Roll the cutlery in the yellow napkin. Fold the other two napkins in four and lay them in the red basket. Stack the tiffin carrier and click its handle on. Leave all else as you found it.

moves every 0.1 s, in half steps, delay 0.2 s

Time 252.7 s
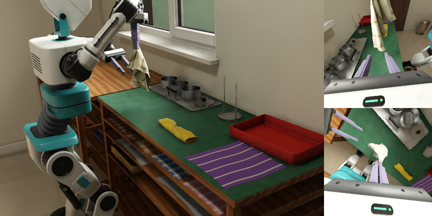C521 R462596715497600494587500451002e459541644 L446636749554551434423500436051e335596802

R498500500500520500500 L502498492500496500500
R500500500500520500500 L504498493
R500500498500522500500 L504500493500496500500
R498500498502522500500 L504500491
R498500500502520500500 L504498493500496500500
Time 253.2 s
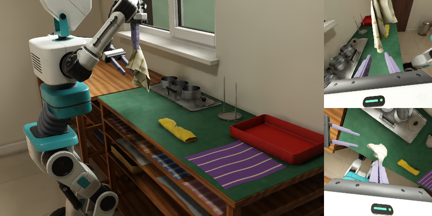C521 R461596714496600495576500435002e459540644 L447635747557551435425500434051e334596802

R500500500500520500500e490490498 L504498493500496500500
R500500500500520500500 L504500493498496498500
R498498502500518500500 L502500492498496498500
R500500500500516500500 L501498494500496500500
R500500500500512500500 L503498497
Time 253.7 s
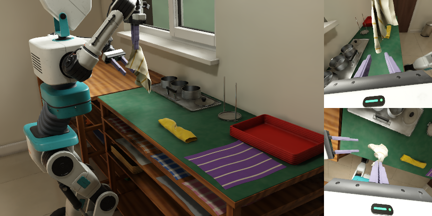C521 R461596714495600497562500421002e457538642 L448635745560550437428500431051e334596802

R500500500500508500500
hold
hold
hold
hold
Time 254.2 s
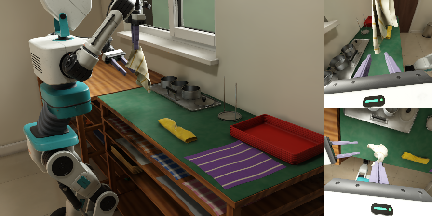C521 R461596714495600497555500416002e457538642 L448635744560550438429500430051e334596802

hold
hold
L505504495
L511508488
L518510482
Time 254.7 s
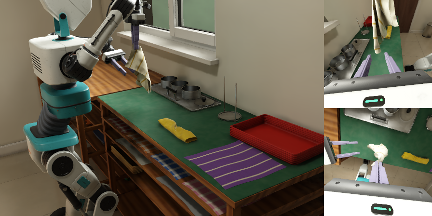C521 R461596714495600497555500417002e457538642 L448635744560550438429500430051e334596802

L523514479500502500500
L526516477
L526516477
L526516475500502500500
L526516475e539500501
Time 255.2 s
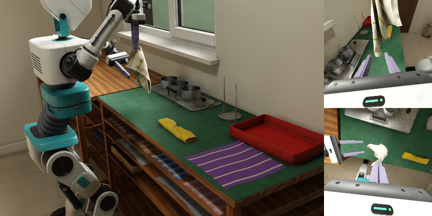C521 R461596714495600497555500417002e457538642 L454639738560550437428500431051e342597803

L525514479e535496500
L520510482500500498500
L513508487
L508508492
L505504495
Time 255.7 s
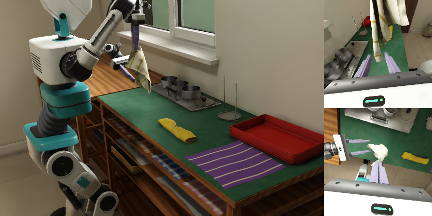C521 R461596714495600497555500417002e457537642 L461642732559550437427500432051e351597803

hold
hold
L500498502500502500460
L500500500500502500460
L500500500500500500460
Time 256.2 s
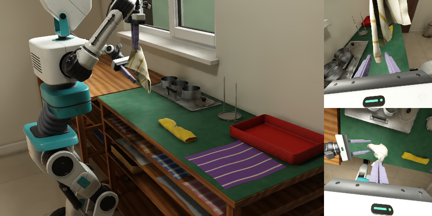C521 R461596714495600497555500417002e457537642 L462643732559550437427500432051e353598803

hold
L500500500500500500464
L500500500
hold
hold
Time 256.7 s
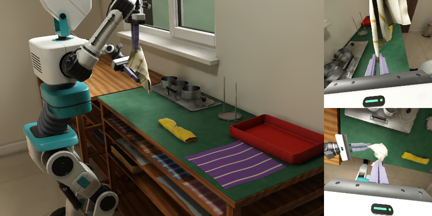C521 R461596714495600497555500417002e457537642 L462643732559550436427500432011e353598803

hold
hold
hold
hold
hold
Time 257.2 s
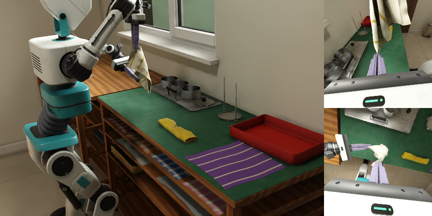C521 R461596714495600497555500417002e457537642 L462643732559550436427500432002e353598803

hold
hold
hold
hold
R505502497500496500500 L500500502502500502500
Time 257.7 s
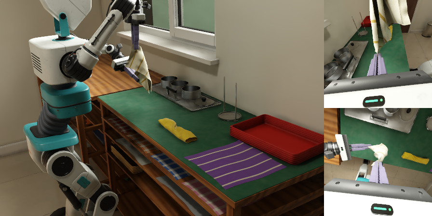C521 R461596714495600497555500417002e457537642 L462643732559550436427500432002e353598803

R510502494502488498500 L499500504505502505500
R514506491502482498500 L501498506509504506500
R519508488502476500500 L500498508510504508500
R522510486500474500500 L500498510512504511500
R522514486500472498500 L500496510512504509500
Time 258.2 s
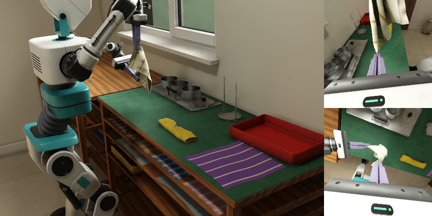C521 R463597713496600498564501423002e458538640 L462643733556555438425500433002e354596803

R521516488502470498500 L500496510512504509500
R523514489502472498500 L500498510514504511500
R523516489502472498500 L501498513514504511500
R521520490502470498500 L502496511512504511500e524472493
R522520493500472498500 L501496513512504511500
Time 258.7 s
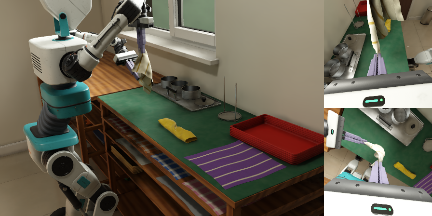C521 R470601709498600499582501443002e463542636 L462642736548567443423501436002e359590802

R522520493500472498500 L502496511514506509500
R520522492502472498500 L501496513514506509500
R520522492502472498500 L502496511512504509500
R520522492502470500500 L504496511512504511500
R520524494500470500500e512512492 L503496513516504512500
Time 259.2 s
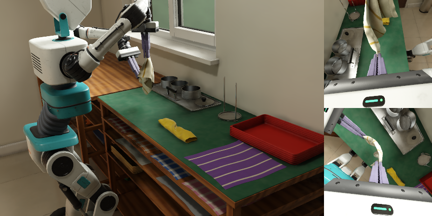C521 R475607707499600500595500467002e468546633 L462641739538578450420501440002e366584800

R520526494500472498500 L503494513518504512500
R519526496500472498500 L503494515520506513500
R519530496500472500500 L503496515522506513500
R521534497500472500500 L505498515524504514500
R521534497500470500500 L505496515522504513500
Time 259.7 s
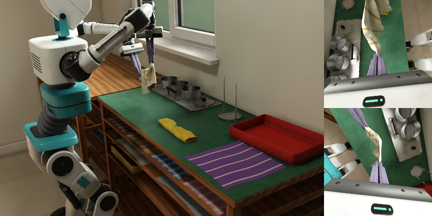C521 R481614706500600500600500495002e471550631 L463639743526589462417500444002e374578796

R519536496500470500500 L505494515522506513500
R519538498500472500500 L507494516522506513500e538470468
R519540498500472500500 L507496516522504513500e538470466
R521542499500472500500 L506494518522504513500
R519544498500472500500 L506494518522506513500
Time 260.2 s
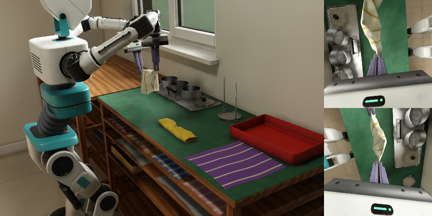C521 R486624705500600500597500523002e475557630 L464638747513597480415501448002e384570789

R516540500500474500500 L507494514520504513500
R514532501502478498500 L508494512516504510500
R510522500502486498500 L504496509513504507500
R506516499500490500500 L503498507507502504500
L502500502504500501500
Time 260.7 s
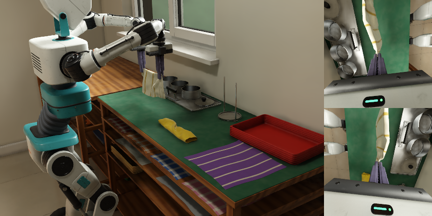C521 R491635705500600501589500545002e479564630 L466636751501600497413500452002e394566780

hold
hold
hold
hold
hold
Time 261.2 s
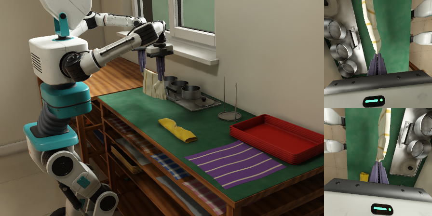C521 R492636705500600500588500548002e479565630 L466636752500600500412500452002e396565778

hold
hold
hold
hold
hold
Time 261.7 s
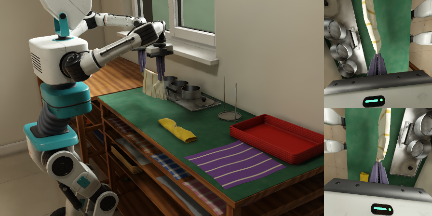C521 R492636705500600500588500548002e479565630 L466636752500600500412500452002e396565778

hold
R513510505 L512508509
R526518512500500498500 L525518518500500498500
R533528516501500494500 L531528519501502496500
R534534514504500493500 L529534519503502495500
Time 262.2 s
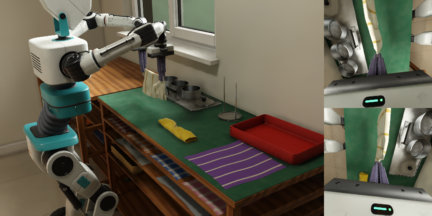C521 R493638705500600500588500548002e479566631 L468637753500600500412500452002e396566778

R523538509504498491500e502510502 L520538513506500491500e502508502
R510540502505498489500e502504490 L507538506507500489500e490502510
R487538493507500485500e504498472 L485536495507500485500e475498521
R469536483510500484500 L469536485508500483500e465490527
R460526479510500482500 L462528479510500482500
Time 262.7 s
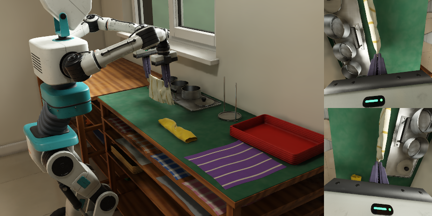C521 R499648708508600504587491548002e480569633 L473647756508600504412509452002e398569778

R460518477510500482500 L458518476510500482500
R458516476510500484500 L456514476508500481500
R456514478510500484500 L456514476508500483500
R458514476510500482500 L460514479510500484500
R462516477508500481500 L461518481510500482500
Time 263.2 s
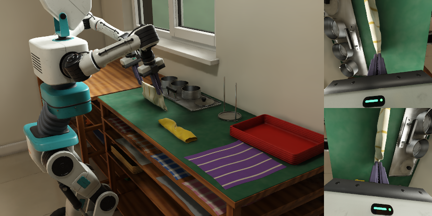C521 R488654702525596514584471546002e480566622 L461654750526596514416529454002e389565784

R464520480508500483500 L462520479510500482500e497490497
R465522482510500482500 L464524480510500484500
R466526480510502482500e501504521 L465526482510500484500
R467528482510502482500 L467526482510500482500
R469530483508500481500 L469530485510500482500
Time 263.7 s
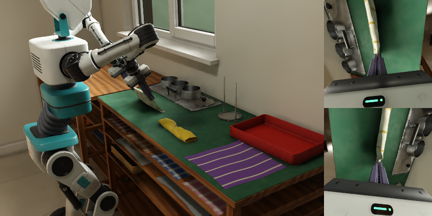C521 R477659696542588523577452542002e480565621 L451659744542588523423547458002e386563784

R471534483508500481500 L471534483510500482500
R471536483510500482500 L471536483510500482500
R472536486510500482500 L472536486510500482500
R476532488509500486500 L476532486507500485500
R480528489507500487500 L480526489507500487500e542544470
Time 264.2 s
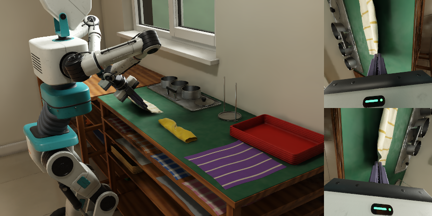C521 R469668691557577530567436537002e482573633 L442668740556577531432564464002e396572781

R485520493504500491500 L485520493506500491500
R489514495503500495500 L491514494503500495500
L497508497
hold
hold
